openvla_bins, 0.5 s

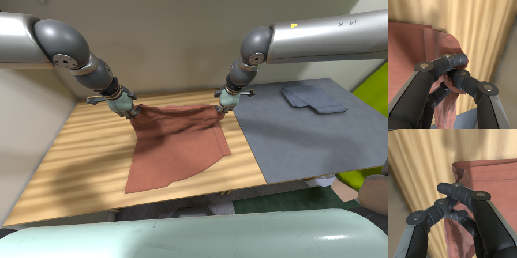R 129 -103 598, -6 28 96, 10 96 -27, 0, tips 0 -2 143, 23 -11 141, 0 14 149, -23 -5 142. L -254 -75 538, -5 25 97, -12 -96 25, 0, tips 0 1 142, 23 11 141, 0 -13 150, -23 9 142. Base. Head -3 52. Camera 574, 0 -61 -79

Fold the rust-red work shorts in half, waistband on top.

128 128 128 129 128 128 0 128 128 128 128 128 128 128 128 128 128 128 128 128 128 128 128 128 128 0 128 128 128 128 128 128 128 128 128 128 128 128 87 125 128 128 128
